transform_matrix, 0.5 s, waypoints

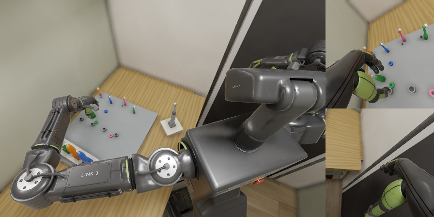R 285 -317 350, 0 0 -100, 96 29 0, 96, tips 15 -12 123, 21 106 124, 4 106 125, -13 107 122, -28 104 102. L 463 442 145, -1 0 -100, -92 38 1, 40, tips 15 -19 124, 24 -74 125, 7 -75 126, -10 -40 66, -21 -39 60. Base. Camera -83 285 848, 54 -22 -81, -31 -95 5
right matrix: -0.290 0.957 0.005 0.285 0.957 0.290 -0.004 -0.317 -0.005 0.004 -1.000 0.350; gripper: 0.096; thumb: 0.015 -0.012 0.123; index: 0.021 0.106 0.124; middle: 0.004 0.106 0.125; ring: -0.013 0.107 0.122; little: -0.028 0.104 0.102
left matrix: -0.382 -0.924 -0.012 0.463 -0.924 0.382 -0.005 0.442 0.009 0.009 -1.000 0.145; gripper: 0.040; thumb: 0.015 -0.019 0.124; index: 0.024 -0.074 0.125; middle: 0.007 -0.075 0.126; ring: -0.010 -0.040 0.066; little: -0.021 -0.039 0.060
base: 0.000 0.000 0.000

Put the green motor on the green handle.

right matrix: -0.284 0.959 0.005 0.286 0.959 0.284 -0.006 -0.318 -0.008 0.003 -1.000 0.350
left matrix: -0.216 -0.976 -0.004 0.529 -0.976 0.216 0.006 0.474 -0.005 0.005 -1.000 0.115; gripper: 0.041; middle: 0.007 -0.075 0.125
